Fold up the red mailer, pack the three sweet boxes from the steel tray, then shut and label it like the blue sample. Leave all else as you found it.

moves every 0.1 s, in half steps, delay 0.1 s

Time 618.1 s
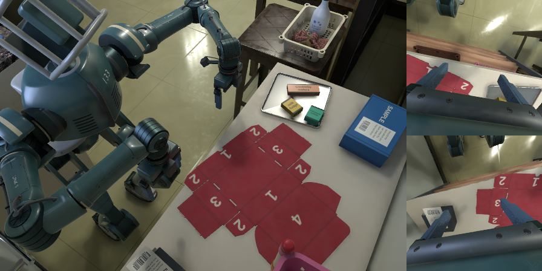C555 R464706359500600500556500583110e407662312 L512727454499600500557500582110e487683524

hold
R500496500 L500496500
R500488500e500488500 L500488500e500488500
R500478500e500476500 L500478500e500476500
R500468500e500466500 L500468500e500464500
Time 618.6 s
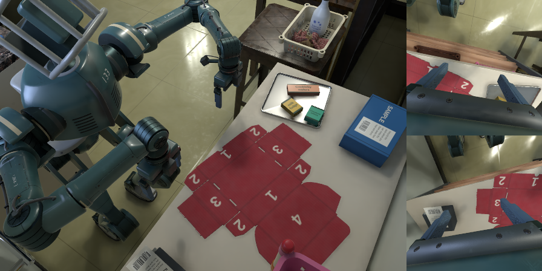C555 R464703359500600501556499583110e407659312 L512725454499600500557500582110e487680524

R500458500e500460500 L500458500e500462500
R500448500e501454502 L500448500e500458500
R500446500e501452502 L500448500e502456499
R500452500e500454500 L500452500e500454500
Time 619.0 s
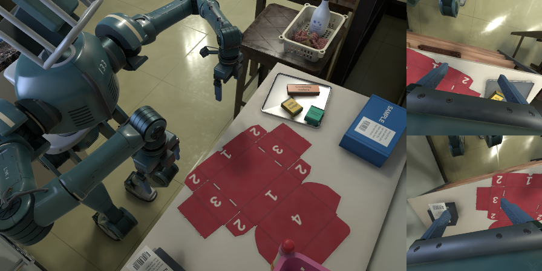C555 R464693359500600501556499583110e407649312 L512714454499600500557500582110e487671524

R500456500e500456500 L500456500e500454500
R500458500e500456500 L500458500e500456500
R500458500e500456500 L500458500e500456500
R500458500e500456500 L500458500e500456500
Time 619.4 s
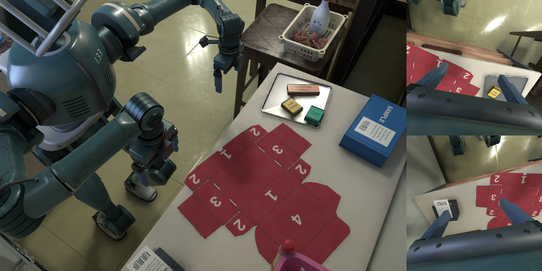C555 R464683359500600501556499583110e407640312 L512705454499600500557500582110e487661524

R500458500e500458500 L500456500e500456500
R500458500e500458500 L500458500e500458500
R500458500e500458500 L500458500e500458500
R500456500e500456500 L500456500e500458500
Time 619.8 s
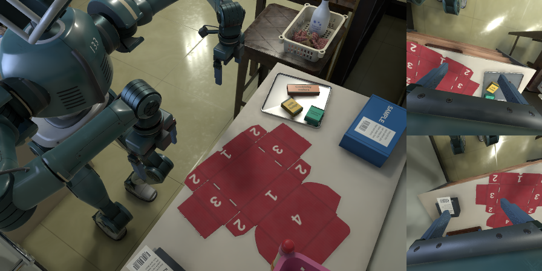C555 R465674359500600500556499583110e407630312 L512695454499600500557500582110e487652524

R500456500e500456500 L500456500e500456500
R500458500e500456500 L500458500e500456500
R500460500e500458500 L500458500e500456500
R500460500e500460500 L500460500e500458500
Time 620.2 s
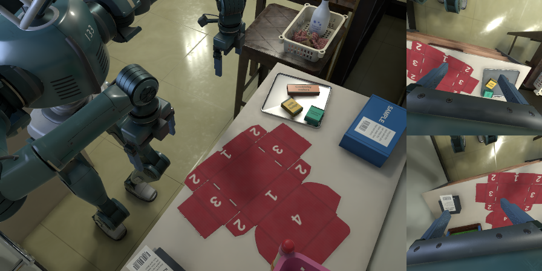C555 R464664359500600500556500583110e407621312 L512686454499600500557500582110e487642524

R500460500e500460500 L500462500e500460500
R500468500e499464498 L500468500e498460501
R500478500e500472497 L500478500e498468501
L500490500e500484503
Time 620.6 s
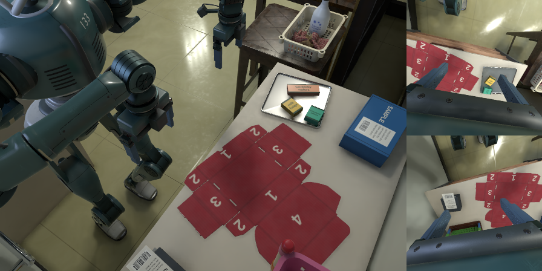C555 R464658359500600500556500583110e407614312 L512679454499600500557500582110e487636524

hold
R500500500
hold
hold
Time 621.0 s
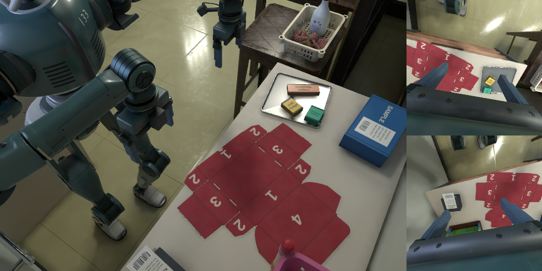C555 R464657359500600501556499583110e407613311 L512679454499600500557500582110e487634524

hold
B499503499
B497508496
B495515493
B493521490
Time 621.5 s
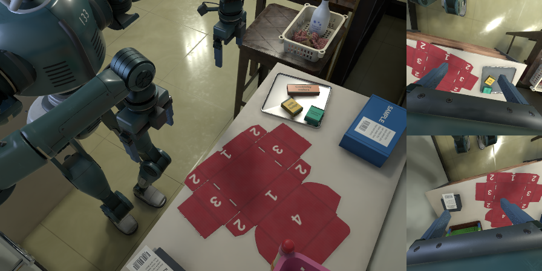C555 R464657360500600501556499583110e407613315 L513679455499600500557500582110e489634526

B492526487
B490530485
B489533484
B489534483
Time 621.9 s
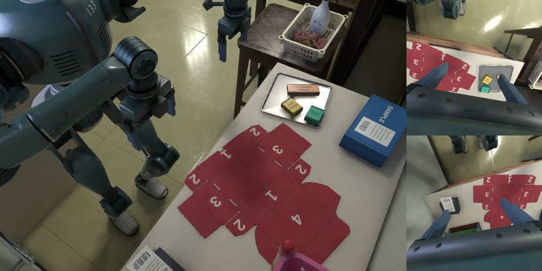C555 R465657369500600501559499580110e405613327 L518679462499600501560500580110e497634535

B489534483
B490533484
B491530485
B492526487
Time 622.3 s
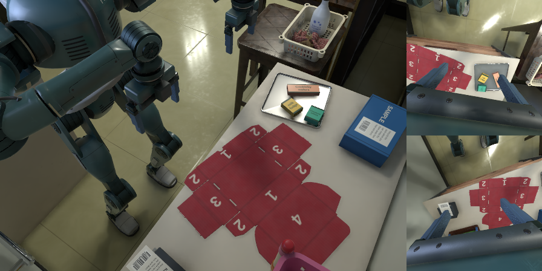C555 R467657381500600500563499577110e405613340 L524679471499600500564500577110e506634543

B493520490
B495514493
B497508496
hold
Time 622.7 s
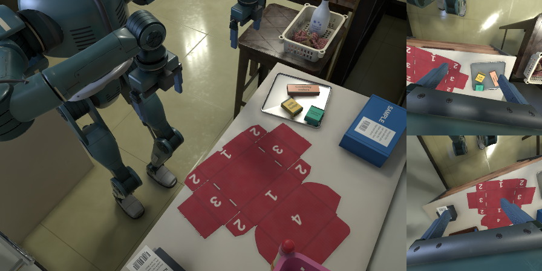C555 R468657387500600500566500575110e405613347 L527679475499600500567500575110e511634548

hold
hold
hold
hold
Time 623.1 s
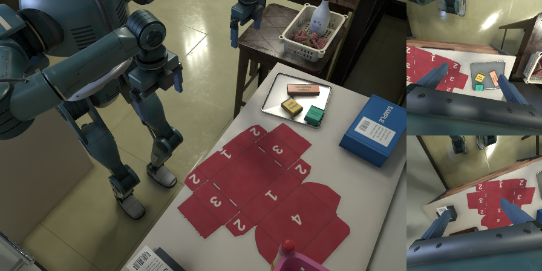C555 R468657387500600500566499575110e405613347 L527679475499600500567500575110e511634548

hold
R502502506504502499500
R507508517510508499500
R514512531518514500500
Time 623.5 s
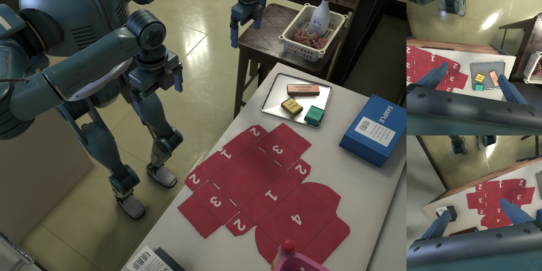C555 R468657387501600502566498575110e405613347 L527679475499600500567500575110e511634548

R518516545528520499500
R525516558537528500500e510524499
R531514571545534503500e514530501
R536510580552542508500e518538503
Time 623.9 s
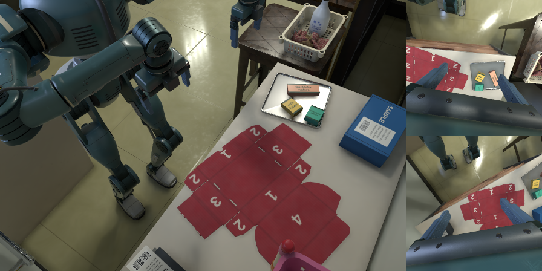C555 R471660397502598521577485562110e407618347 L527678475499600500567500575110e511634548

R543502588560550514500e518548503
R551492588568556520500e517550504
R560480586575562527500
R569470578581568538500
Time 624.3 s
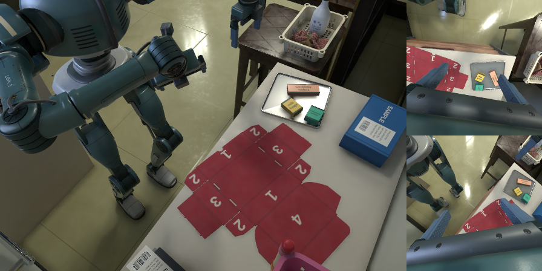C555 R482660418508576565596477514110e412630348 L527679475499600500567500575110e511634548

R581460565589572547500
R592458541594574558500
R604462512602574570500
R613474483608572578500
